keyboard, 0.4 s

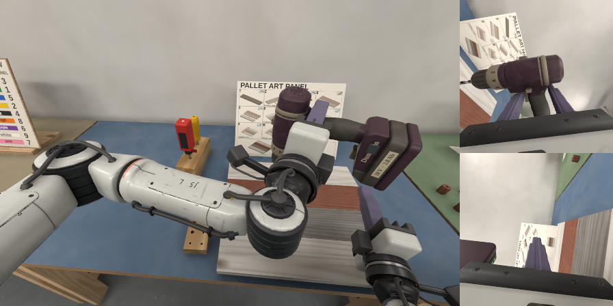R 334 367 284, 32 1 95, 0 100 -1, 0. L 178 195 334, 49 1 87, 2 -100 0, 59. Base. Head 0 40. Camera 516, 0 64 76, 100 0 0

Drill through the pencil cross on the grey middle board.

L> x10
